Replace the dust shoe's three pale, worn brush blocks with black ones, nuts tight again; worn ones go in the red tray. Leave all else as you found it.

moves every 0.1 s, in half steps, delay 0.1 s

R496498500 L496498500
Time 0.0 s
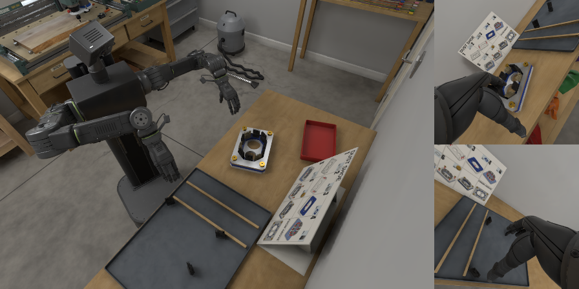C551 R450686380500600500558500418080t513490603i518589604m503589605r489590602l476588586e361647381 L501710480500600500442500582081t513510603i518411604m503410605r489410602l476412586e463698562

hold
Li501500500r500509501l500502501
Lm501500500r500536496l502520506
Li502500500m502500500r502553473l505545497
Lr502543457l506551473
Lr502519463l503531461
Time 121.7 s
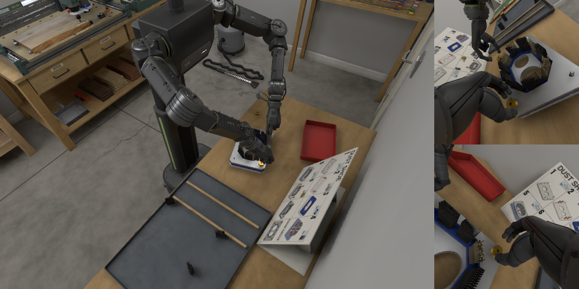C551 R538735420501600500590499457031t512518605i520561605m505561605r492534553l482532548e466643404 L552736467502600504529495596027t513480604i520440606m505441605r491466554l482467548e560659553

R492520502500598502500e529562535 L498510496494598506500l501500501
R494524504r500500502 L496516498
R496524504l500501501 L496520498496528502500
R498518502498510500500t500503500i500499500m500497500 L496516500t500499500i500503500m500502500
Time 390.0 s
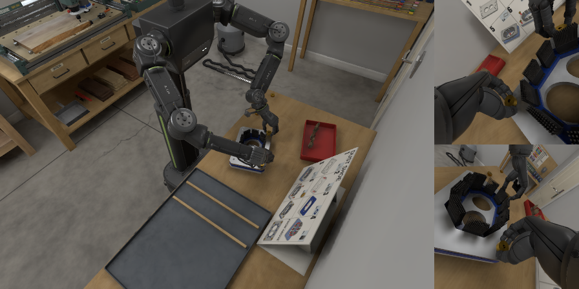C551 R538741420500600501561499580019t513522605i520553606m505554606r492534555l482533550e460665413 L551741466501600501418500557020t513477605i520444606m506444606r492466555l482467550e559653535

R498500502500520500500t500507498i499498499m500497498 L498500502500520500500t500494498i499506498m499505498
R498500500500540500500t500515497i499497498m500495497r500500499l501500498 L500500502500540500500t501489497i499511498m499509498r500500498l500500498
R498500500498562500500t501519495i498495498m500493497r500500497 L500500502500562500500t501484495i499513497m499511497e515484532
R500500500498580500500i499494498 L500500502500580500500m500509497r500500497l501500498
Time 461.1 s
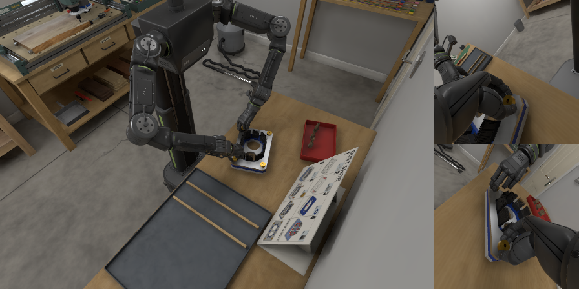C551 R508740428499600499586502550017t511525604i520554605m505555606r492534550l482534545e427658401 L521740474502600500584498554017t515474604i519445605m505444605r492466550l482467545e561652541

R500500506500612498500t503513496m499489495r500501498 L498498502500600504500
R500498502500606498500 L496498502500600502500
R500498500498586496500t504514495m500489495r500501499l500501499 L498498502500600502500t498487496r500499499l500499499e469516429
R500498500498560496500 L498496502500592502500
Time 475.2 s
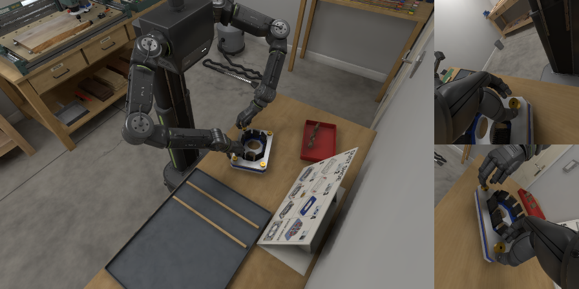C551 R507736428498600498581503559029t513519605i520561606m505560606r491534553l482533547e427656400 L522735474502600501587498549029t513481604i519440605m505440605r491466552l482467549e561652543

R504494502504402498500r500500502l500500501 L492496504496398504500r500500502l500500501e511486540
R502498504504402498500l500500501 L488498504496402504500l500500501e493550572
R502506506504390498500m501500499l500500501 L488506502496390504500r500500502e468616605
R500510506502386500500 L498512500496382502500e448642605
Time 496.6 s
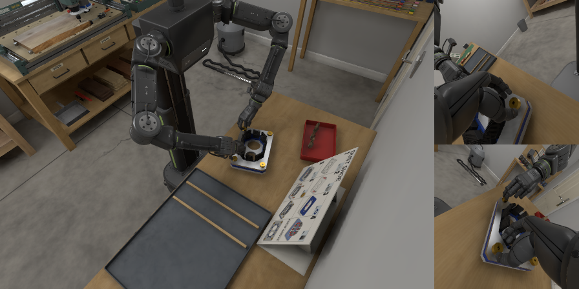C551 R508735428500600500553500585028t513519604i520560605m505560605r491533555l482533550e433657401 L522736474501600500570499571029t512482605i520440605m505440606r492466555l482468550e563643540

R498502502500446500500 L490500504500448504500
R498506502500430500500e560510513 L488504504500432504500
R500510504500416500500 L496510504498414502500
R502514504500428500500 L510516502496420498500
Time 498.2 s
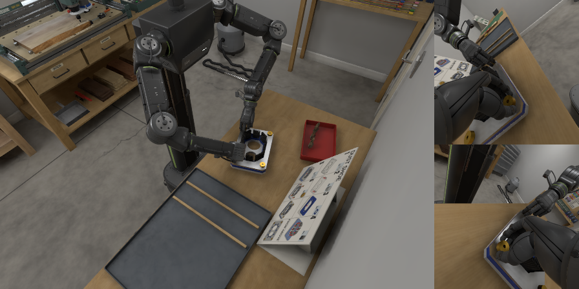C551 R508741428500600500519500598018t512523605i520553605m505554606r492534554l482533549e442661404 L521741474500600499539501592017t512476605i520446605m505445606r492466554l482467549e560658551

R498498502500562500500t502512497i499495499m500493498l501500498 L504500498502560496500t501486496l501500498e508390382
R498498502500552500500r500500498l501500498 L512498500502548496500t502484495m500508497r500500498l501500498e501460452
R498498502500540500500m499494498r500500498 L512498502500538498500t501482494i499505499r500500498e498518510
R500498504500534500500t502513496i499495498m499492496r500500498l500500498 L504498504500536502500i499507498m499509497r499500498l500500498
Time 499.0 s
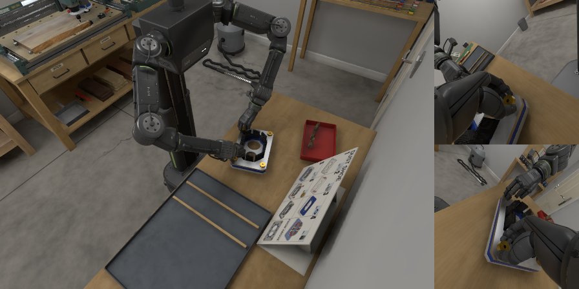C551 R508740428500600500561500579016t512524604i520552605m505554606r492534549l482533545e433658401 L522741474501600500577499564016t514474604i520446605m504445606r492466549l482467545e561652543

R500500502498556502500r500501499 L498498504500558500500
R498500502498578502500m499491496r500501499l500501499e474486494 L498498504500580500500
R498500506500594502500e454514505 L498498504500598500500
R498500506502602500500 L498498502500606502500r500499499l500499499
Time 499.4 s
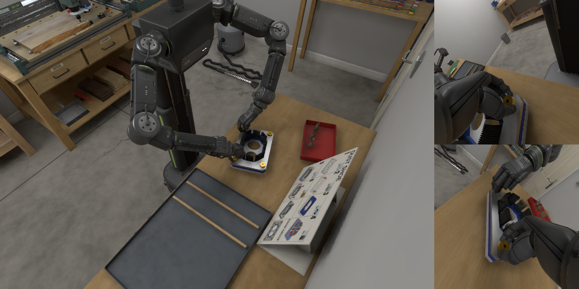C551 R508740428499600499584501554016t512525604i520553606m506555606r492535548l482535543e428657401 L522741475501600500594499533016t512474604i520447605m504445606r492465548l482466544e559657540

R500500504500608500500 L498498502500612502500e466512419
R500500502498610498500 L498498502500612502500e464498409
R500498500498596498500 L498498502500594500500
R500498500498572496500t505514495m500489495r499501499 L498498502500568500500
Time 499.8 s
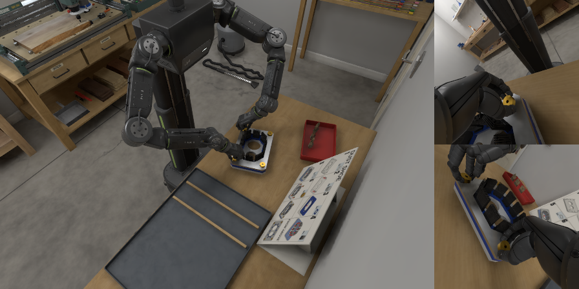C551 R508741429499600501600501503016t512525604i520552605m505555606r492535547l482535543e420667405 L522741474500600500597500476016t513475605i520447605m504445606r492465547l482465543e554658528

R500498500498544498500 L496498504500540500500
L498498504
R498498502498510500500 L498498504500508498500t499483494i499505499r500499499
Rt502513497i499494498m499492497
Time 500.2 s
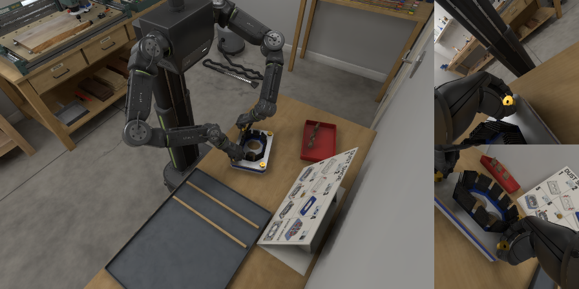C551 R508741428500600500599500484016t514524604i520552605m505553605r491536547l482535543e418670408 L522741474499600500592500460016t513475605i520447605m504446606r492464547l482465543e552658524

Rt501510498i499495499m499493498
Ri499495498
hold
Rt500511497
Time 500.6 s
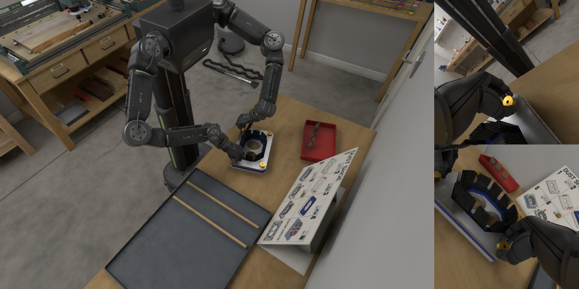C551 R508740428500600500599500483017t514524604i520552605m505554606r491536547l482535543e418671408 L522741475500600500591500459016t512476605i520448605m504446606r492464547l482465543e552658524

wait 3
Rt500510497 Lt499484495i499504499m500508497
Rt500505499i500498500m500497499 Lt499492498i500502500m501504499
R498498502500498500500t500499500i500501500m500501500 L498498502500498500500t500501500i501500500m501500500
R498492502500494500500 L498492502500494500500i500499500m500499500
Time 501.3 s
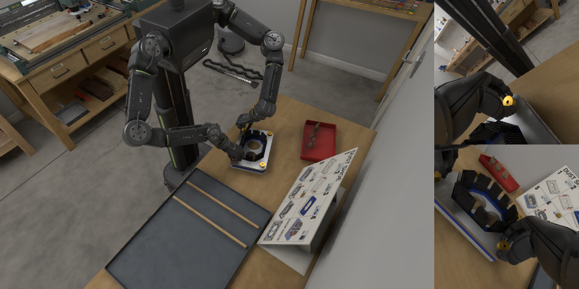C551 R508740429500600500599500483018t514523605i521553606m504555606r491536547l482535543e418670408 L522741475500600500591500459018t512477605i520447605m505445606r492464547l482465543e552658524

R498484502500486500500t500498500i500501500m500501500 L498486502500486498500t500501500i500498500m499498500
R500478502500474500500t500498500i500502500m500502500 L500478502500474498500t500501500i499497500m499498500
R500472504500458500500t500497500i500503500m500503500 L500474502500458500500t500502500i500496500m500497500e523480534
R498476504500430500500t500497500i500505500m500504500r500500501l500498502 L500476504500430500500t500504499i500495500m500496499r500501501l500501502e531480553
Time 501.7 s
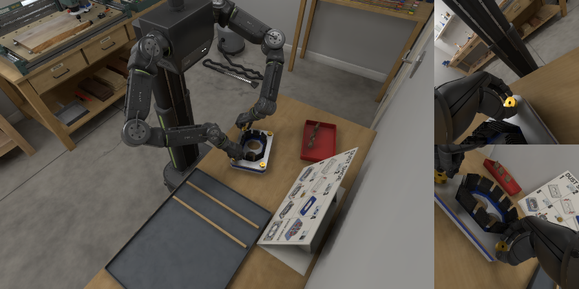C551 R508738429499600500600501495023t514521604i520556606m505557606r491536547l482535543e418667406 L522738474501600500595499470023t512479605i520444605m504443606r492464547l482465543e554656527

R498480504500406500500t499498500m500503499r500498505l500498505 L498480504500404500500m501497499r500502505l500501504e535482571
R498486498500392500500m501502499r500499504 L500486504498388500500t500502500r500501504l501502504e538478583
R500486494500388500500t499499500i499501500r501498504 L500490502498382500500i500499500r500501506l500500502
R504488494502394498500r501498503 L498492502498386502500l500500501
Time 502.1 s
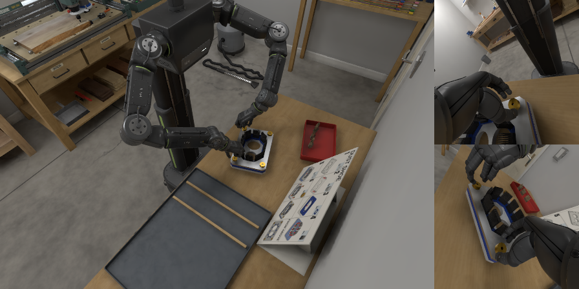C551 R507736429498600499589502545029t513519604i520560606m505560605r491534551l481533548e424657401 L522736475502600501597498522029t512482604i520441605m505440605r492466552l482467547e560652538

R504488498502408496500r500499503l501500501 L496494502498404502500r500501504l500500501
R504492502504424496500l501500501 L496496502496422502500l501501502e514462520
R502494504504436498500l501500501 L496498502496436502500
R500498504502444500500r500501501l500500501 L498500502498444502500
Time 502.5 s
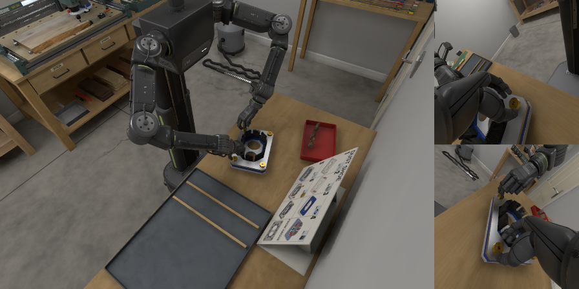C551 R508735428499600499561501579029t513518604i520560606m505561605r492533554l482533549e430657401 L522736474501600500577499564030t512482605i520440605m505440605r492467556l482468549e562646542

R500500502502446500500l500500501 L496500504500446502500l500500501e504460486
R500504502500436500500l500500501 L490502504500438504500
R500508502500422500500r500500501 L490506502498422502500
R500510504500412500500e578506517 L498510502498410500500
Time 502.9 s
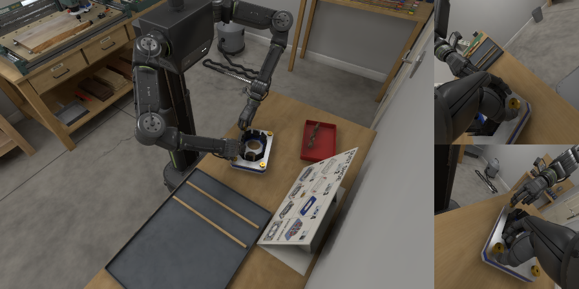C551 R508736428500600500532500595029t513518604i520560606m505561605r492534555l482533550e437659402 L520736475499600502554499584030t512482605i520440605m505440605r492467556l482468550e563648546

R500516504500430500500 L512516502496424496500
R500520504 L516520502496450496500
R498522500 L510522502
R498518500t500503500i500496500m500497500 L502520500t500496500i500502500m500502500
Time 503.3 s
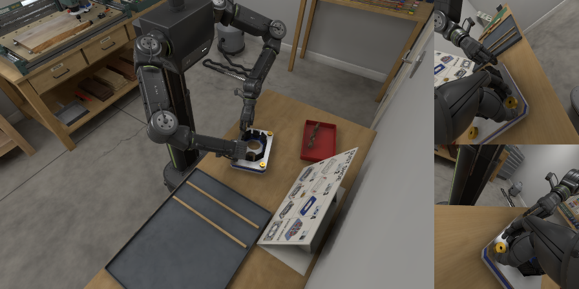C551 R508739429500600500502500600029t513518604i520560606m505561605r492534556l482533550e445660404 L522739475500600500524500597030t512482605i520440605m505440605r492467556l482468550e558664557

R498512500t500505500i500494500m500495500 Lt500494500i500504500m500505500
Ri500494500m500495500 L498506500500498500500t500494500i500504500
Rt500504500i500494500m500495500 Lt500495500i500505500m501500500
R498500504498502500500t500499500i500493500m500495500 L498500502500502500500t500495500i500505500m500499500
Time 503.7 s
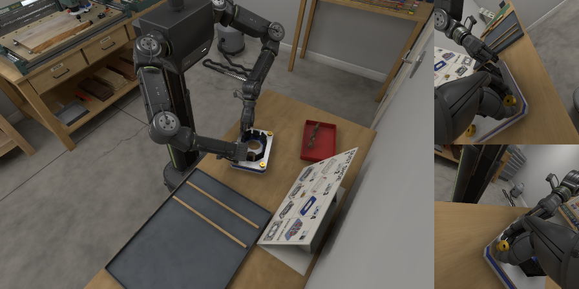C551 R508740428500600500502500600020t513522605i520554606m505555605r492534556l482533550e446661405 L522741474500600500522500597020t512476605i520444605m505443605r492467556l482468550e558665558

R498500502500514500500i500499499m500497500 L498500502500514500500t500497499i500501499m500502499
R498500502500528500500t500508498i500496498m500498499r500500499 L498500502500528500500t501492498i499503499m499506499r500499498l500499499
R498500500500546500500t501516496i499494498m500497498r500500498l500500498 L498500500500548500500t502489496i499505498m500507498r500500497l501500498e525428436
R498500502500560500500t502519495i499492498m499494497r500500497l501500498 L494500500500562500500l501500498
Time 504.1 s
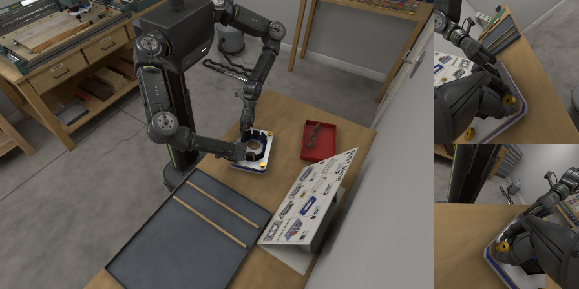C551 R508741428499600500513500599018t512522604i520552605m506554605r492534555l482533549e443661404 L521741475500600500534500594017t513474604i520445605m505444605r492466554l482467549e559661554

R498498502500568500500 L498500500500568500500t501489497i499505499m500506498r500500498l501500498
R500498502500560498500t502512497i499494498m500495498r500500498l501500498 L506500498500558496500t501486496i499504499r500500498l500500498e508404400
R498498502500550498500t502514496i499493498m500495498r500500498 L512496500500548496500t502484495m500506498r500500498l500500498e501468464
R498498504500540498500t502513496i499494498r500500498l500500498 L510496502500538498500t500482494i500503499m500507498r500500498l500500498e498522514
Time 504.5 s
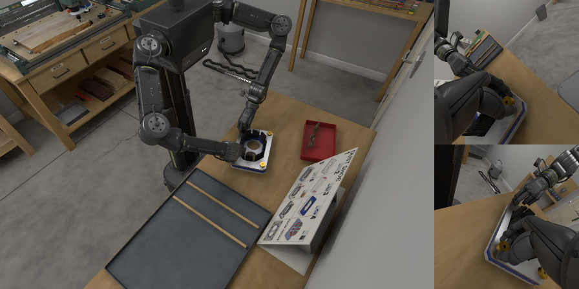C551 R508741428500600500544500590017t511523604i520551605m505554605r492533552l483533547e436660402 L522741474501600500562499578016t515474604i520447605m505444605r492466551l483467546e562646540

R500498504500534500500t503513496r500500498l500500498e482490494 L502496504500536502500t498484495i499506499r500500498l500500498
R500498504500532500500t505514496i498493498m500493498r500500498 L500498504500536502500t497485495m500508497r499500498l500499498
R500498504500532500500t505516495m499493497r500500498l500501498 L498498502500534502500t497486495i499506498r499499498
R500498502500534500500t505517495i498492498m499492497r500501498 L498498502500536502500
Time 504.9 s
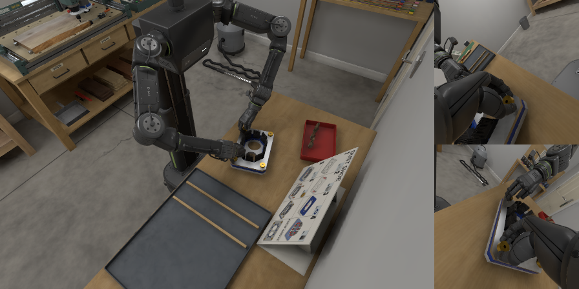C551 R508740428500600500559500580016t511523604i520551605m506554605r492533550l482533545e433659402 L522741475501600500576499565015t515473604i520448605m505444605r492466549l482467544e561652543

R500500502500554500500 L498498502500554502500
R500500502498576502500i499492497l500501499 L498498502500576500500
R498500504500594502500e460504501 L498498502500596500500t497485495i499503499m500509497r500499499l500499499e477528450
R500500506500602500500r499501499 L496498500500606502500
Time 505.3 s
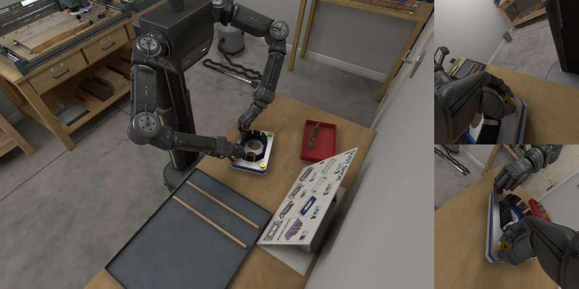C551 R508740428499600499583501556015t512525604i520551606m506555606r492534548l482535543e429657401 L522741475501600500593499536015t513473604i520449604m505444605r491465548l482466543e559657541

R500502506502608500500 L496498500500612502500
R500500504500612500500 L496498500500614502500e464502409
R500500500498598498500t506514496r500501499 L494496500500598500500
R500498500498576498500m500489496 L494496502502576500500
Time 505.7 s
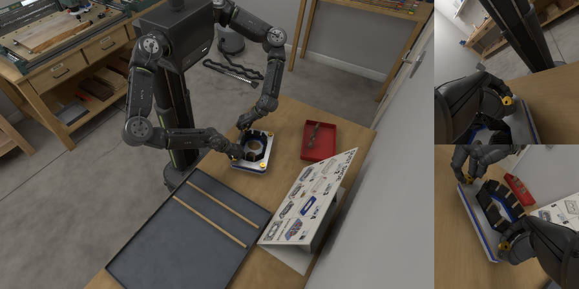C551 R508741429498600501600502505015t512525604i520550605m505555605r491535547l482535543e420666405 L523741475500600499598500479015t513474604i520449604m505444605r492465548l482465543e555658529

R500498500498548496500 L494496502502546500500
R498498502498526498500 L496498502502526500500
hold
hold
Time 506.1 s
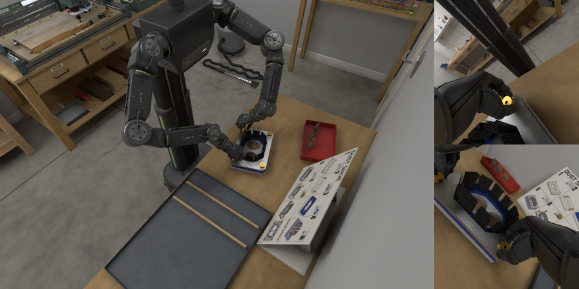C551 R508740429500600501599500484015t514524604i520550605m506554605r491536547l482535543e418670407 L522741475500600500592500460015t513474604i520449604m505444605r492465548l482465543e552658524

hold
hold
R498500502
Lt496484494r500499499
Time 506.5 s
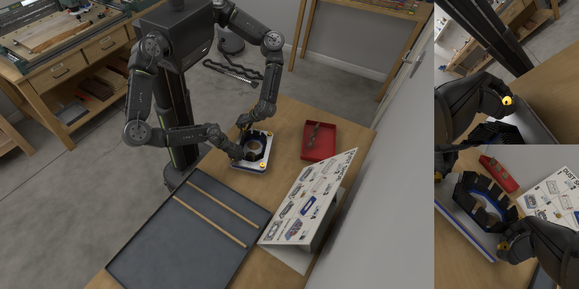C551 R508740429500600500599500483015t514524604i520550605m506554606r491536547l482535543e418670407 L522741475500600500591500459015t513474604i520449604m505444605r492465548l482465543e552658524

hold
hold
hold
hold
